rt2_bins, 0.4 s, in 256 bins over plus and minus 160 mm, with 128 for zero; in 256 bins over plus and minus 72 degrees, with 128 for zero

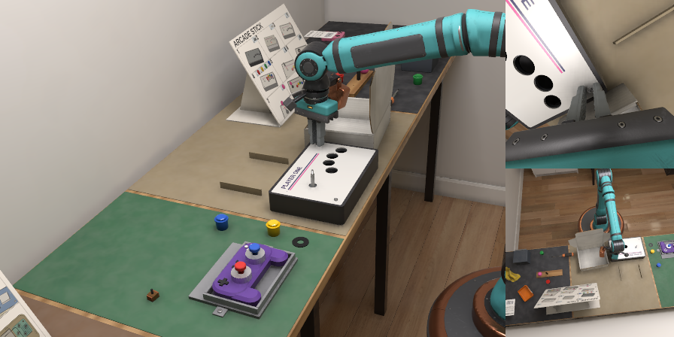R 601 188 921, 0 0 -100, 100 -2 0, 14. Base. Camera -312 1335 1680, 62 -61 -49, -73 -68 -8

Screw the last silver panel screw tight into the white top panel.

0 128 128 128 128 129 207 223 128 128 128
